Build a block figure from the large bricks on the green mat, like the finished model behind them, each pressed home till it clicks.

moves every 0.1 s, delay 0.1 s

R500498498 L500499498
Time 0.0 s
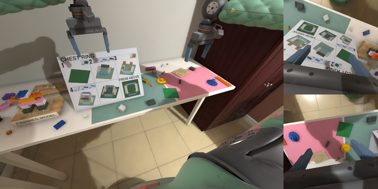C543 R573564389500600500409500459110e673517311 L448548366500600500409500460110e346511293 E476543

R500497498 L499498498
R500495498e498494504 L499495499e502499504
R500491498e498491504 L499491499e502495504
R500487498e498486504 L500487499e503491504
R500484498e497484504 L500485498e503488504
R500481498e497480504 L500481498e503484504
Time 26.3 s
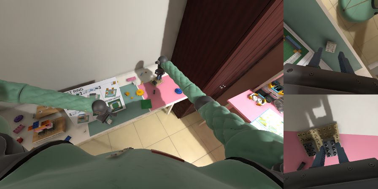C555 R546703441500600499576500565030e597639325 L435698326500600500455500411045e329577311 E505555

R501498499
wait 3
R500498499
R500498499
hold
hold
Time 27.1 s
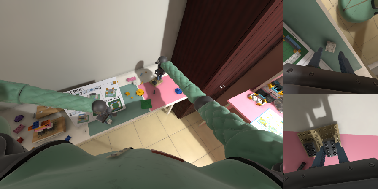C555 R546703441500600499576500565030e596639325 L435698326500600500455500411045e329577311 E505555

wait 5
R502503498
R503507498
R502509498
R501507499
R500506499501500500500
R501506499
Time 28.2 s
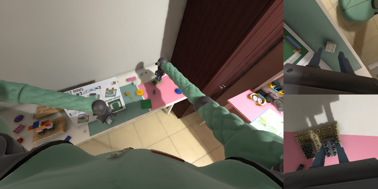C555 R546707441500600499576500565030e596640325 L435698326500600500455500411045e329577311 E505555

R501508498
R501512497
R501513497
hold
hold
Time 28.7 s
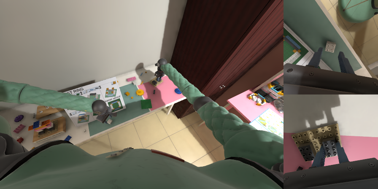C555 R546709442500600500576500565030e595640326 L435698327500600500455500411045e330578312 E505555

R502505498
R502500498499500500515
R501499499
R501498499
hold
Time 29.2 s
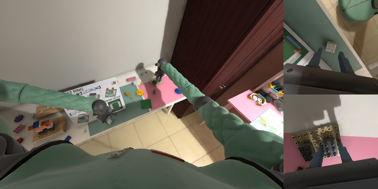C555 R546709441500600500576500565045e596640325 L435698327500600500455500411045e330577312 E505555

R501496498
R501491498
R500483498
R493469498500501500500e495495506
R483460496500502500500e492495507
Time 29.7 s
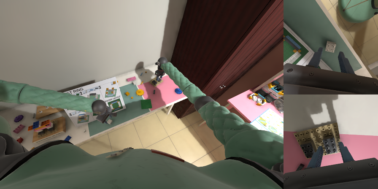C555 R546705441500600500576500565045e597639325 L435698326500600500455500411045e329577311 E505555

R466461493500503500500
R453468491500505500500e482488516
R443479490500506500500e475489517
R442486490500506500500e466494514
R439494488500506501500e461497513
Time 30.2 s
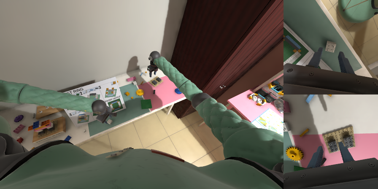C555 R525689438500600500581500559045e592636329 L435698326500600500455500411045e329577311 E505555

R439498488500506500500e464491515
R442503489500506500500
R442506490500506500500
R447513490500505501500
R455517491500504501500
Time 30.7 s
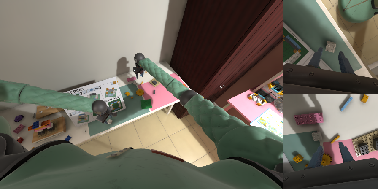C555 R493691432501600500587500550045e575636333 L436698326500600500455500411045e330577311 E505555

R470518493500503500500
R486514497501502500500
R497508499
hold
hold
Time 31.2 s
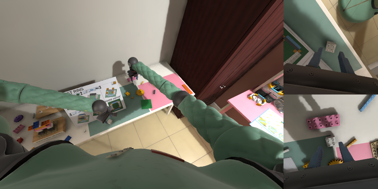C555 R483699430500600500589500546045e564637333 L436698326500600500455500411045e330578312 E505555

hold
R501507498
R501516498e486502499
R502522498e484503498
R501523498
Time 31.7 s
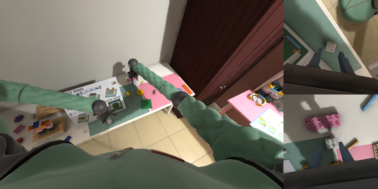C555 R483703430500600500589500546045e563638332 L436698326500600500455500411045e330577312 E505555

R501517499
R502510499500500500460
R502503499500500500460
R501500499500500500460
R500498499500500500469
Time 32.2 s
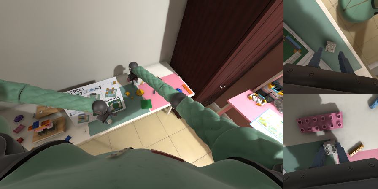C555 R483710430500600500589500546031e561639331 L436698326500600500455500411045e330578312 E505555

R501497499
R501491499
R502482499
R508468499
R516457499500498501500
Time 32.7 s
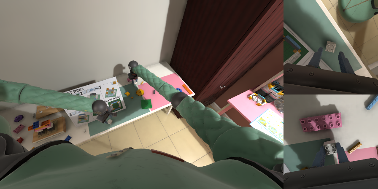C555 R483706430501600500589500546030e562639332 L436698326500600500455500411045e330577312 E505555

R530455500500496501500e525493505
R545462500500494500500e532494503
R556475501499493500500e537494500
R561485502499492500500e540493498
R561498501500492500500e537496495
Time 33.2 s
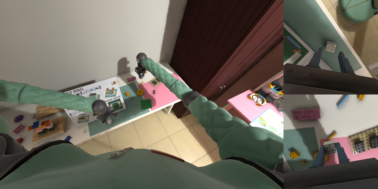C555 R503688431500600500584500554030e580637332 L436698326500600500455500411045e330578312 E505555

R562506501500492500500e536497493
R556516501500493500500e528499492
R547522501500494500500e519501493
R528521499
R515517499
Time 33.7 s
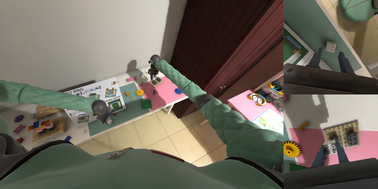C555 R531696432500600500577500564030e600637326 L435698326500600500455500411045e329577311 E505555

R504508499500499500500
R502502499
hold
hold
hold
hold
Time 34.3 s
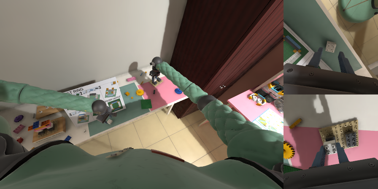C555 R532699432500600500576500565030e601637325 L435698326500600500455500411045e329577311 E505555

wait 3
R501502500
R501506500
R501508500
R501507499
R501506499
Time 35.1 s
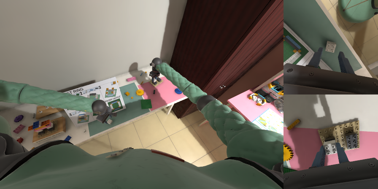C555 R532702432500600500576500565030e600638325 L435698326500600500455500411045e329577311 E505555

R501506499
R501507498
R501511498
R501509498
hold
